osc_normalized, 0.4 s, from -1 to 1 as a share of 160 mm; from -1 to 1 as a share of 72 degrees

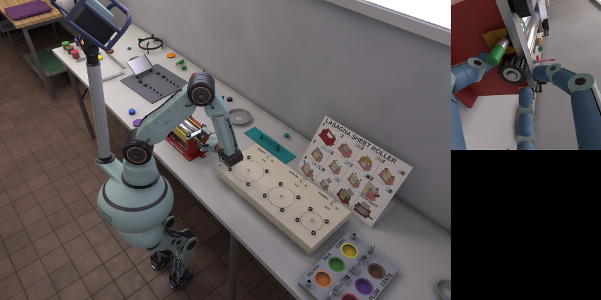R 305 -34 127, 23 95 -21, 71 -2 70, 41, tips 0 -48 147, 16 9 146, -17 10 146. Base. Camera -540 -1013 1250, 51 51 -69, 70 -71 0

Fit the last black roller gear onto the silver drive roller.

[-0.004, -0.093, 0.005, -0.015, -0.005, -0.007, 0.39, 0.000, 0.008, 0.001, 0.007, -0.002, -0.004, 0.000, 0.000, 0.000, 0.000, 0.000, 0.000]
